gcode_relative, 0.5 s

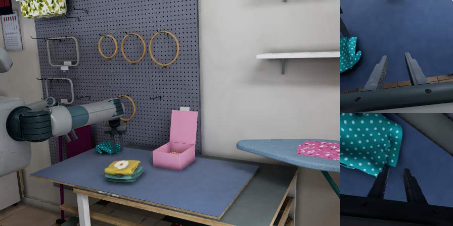R 822 0 48, 25 12 -96, 46 -89 0, 36. L 622 179 140, -1 -57 -82, -100 1 0, 42. Base. Camera -732 -1299 657, 84 50 -20, 50 -86 -4

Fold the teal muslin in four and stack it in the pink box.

T1 G91 G1 X11.9 Y6.5 Z-7.0 A0.4 B0.2 C-3.7 S35.6
